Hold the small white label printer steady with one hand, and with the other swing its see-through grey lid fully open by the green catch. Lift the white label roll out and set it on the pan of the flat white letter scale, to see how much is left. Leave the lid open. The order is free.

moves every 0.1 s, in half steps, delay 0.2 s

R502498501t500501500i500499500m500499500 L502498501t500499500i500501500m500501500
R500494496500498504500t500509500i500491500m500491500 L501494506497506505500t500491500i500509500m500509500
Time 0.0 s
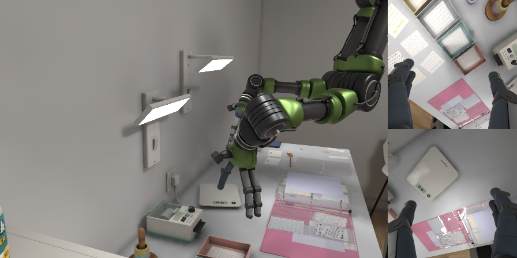C513 R550583586492600499564506577126t500425646i512574647m488574647e652525593 L525584434493600503457495590126t500575645i512426647m488426647e608520465

R497490486497496508500t500512500i500488500m500488500 L497486512491514511500t500488500i500512500m500512500
R491480473495492516500t500511499i500489499m500489499 L494476525483526520500t500489500i500511500m500511500
R485472460493490522500t500510499i500490499m500490499 L489464533476536527500t500489500i500511500m500511500
R481464448492486528500t500511500i500489500m500489500 L487454544470546533500t500489500i500511500m500511500
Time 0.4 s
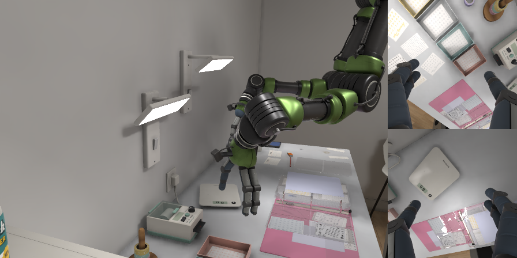C513 R549583584489599499563508578111t500435646i512563647m488563647e653525593 L524583435490599500461496592112t500565646i512436647m488436647e609521466

R476458440490484534500t500512500i500488500m500488500 L484446549465554537500t500489500i500511500m500511500
R475454435489484536500t500512500i500488500m500488500 L483442553464560539500t500489500i500511500m500511500
R474452432489484536500t500512500i500488500m500488500 L484440556464562539500t500489500i500511500m500511500
R473452431489486533500t500502500i500499500m500499500 L484438556466560535500t500489500i500511500m500511500
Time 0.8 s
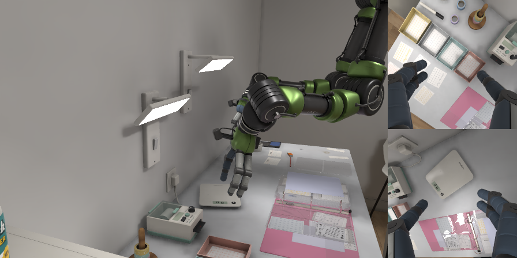C513 R545577576474596493554521581084t500449645i512550647m488550647e655526592 L521575441470595489486508599085t500552646i512449647m488449647e615524472

R473452431489486533500t500510500i500493500m500493500 L484436556467560534500t500489500i500511500m500511500
R473452431489488533500t500504500i500496500m500496500 L482436555467560534500t500497500i500502500m500502500
R475452430490488531500t500509499i500493499m500493499 L483436553468560532500t500487497i500510498m500510498
R474450432488490530500t500520496i500484498m500484498 L483436553466558531500t500497499i500502499m500502499
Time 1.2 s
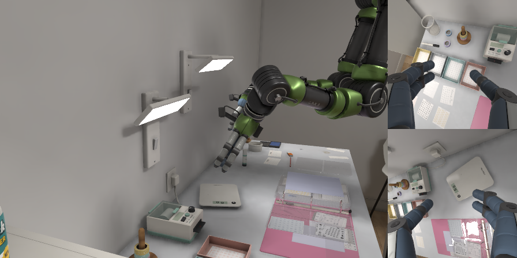C513 R540569564457589484542535584065t500459646i512541647m488541647e658526590 L517565450446583485517528595059t500539646i512462647m488462647e621527478

R474450432489492529500t500499500i500499500m500499500 L485436554467558529500t500487497i500511498m500511498
R474450432487492528500 L482436555469558527500t500502501i500500501m500500501
R473450431488492526500 L482436555470558526500
R472450433488494526500 L480436554470558526500i500497501m500497501
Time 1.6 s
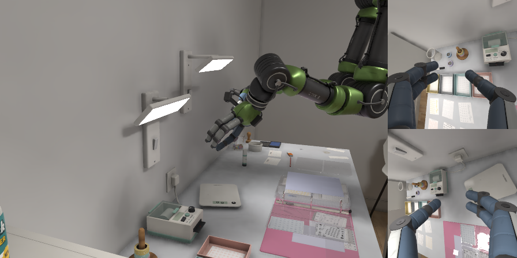C513 R535561552444579477530546583048t500468645i512533646m488533646e658526589 L514554459429570492540549577043t500529644i512469645m488469645e624528481

R472450433488496526500t500499500 L481436552470558526500
R473452434490496524500 L481436552470558526500
R473452434490496524500 L481436552470558526500
R472450433489498521500 L480434554471558524500
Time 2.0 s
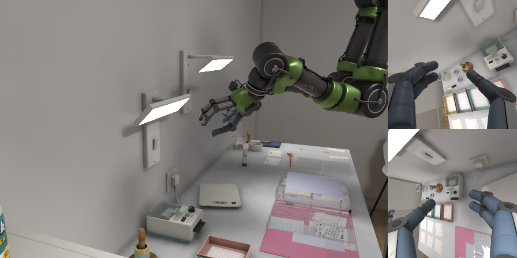C513 R529552540434569470520555581060t500461645i512537646m488537646e655526587 L510544468419558506553568551050t500534645i512467647m488467647e623528482

R471450434490500520500 L480436554471558524500
R471450434490500520500 L479436553471558524500
R468450435491500518500 L479436553469558523500
R471452437490502515500 L478438550470554521500
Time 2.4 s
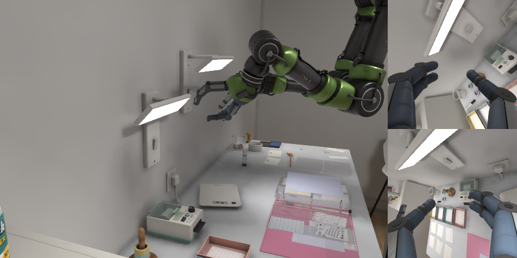C513 R524544529427559466513561578060t500461645i512537646m488537646e652524584 L506533477417550525554582520050t500534645i512467647m488467647e619527482

R471454441491502514500 L479442548472550518500
R476460452493502512500 L482452540477544514500
R481468462495502508500 L487460532483534513500
R489478476497502505500 L492472521489524507500
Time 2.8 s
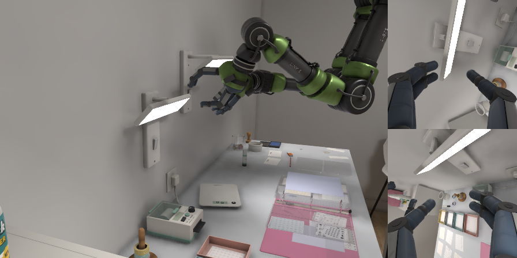C513 R518537518422550464508566575060t500461645i512537646m488537646e646522580 L502524486422546542546588490050t500534645i512467647m488467647e613525481

hold
L501492506
hold
hold
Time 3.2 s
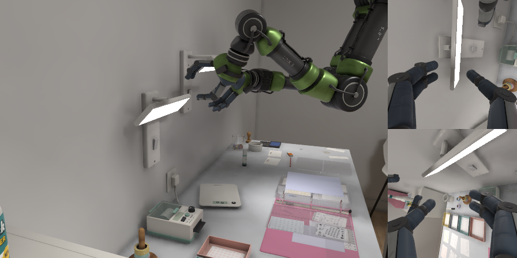C513 R516533514420547464506567574060t500461645i512537646m488537646e643520577 L500520489426546549540589478050t500534645i512467647m488467647e607523481

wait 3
R503496502 L506498502
R505496503 L506496502
hold
L503496502499500502500
L503496502
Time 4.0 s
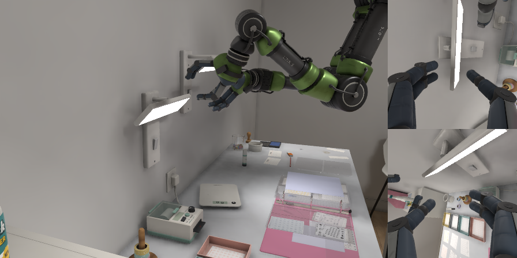C513 R516533514420547464506567574060t500461645i512537646m488537646e643520577 L500520489426546549540589478050t500534645i512467647m488467647e607523481

hold
hold
hold
R504500500 L503502502
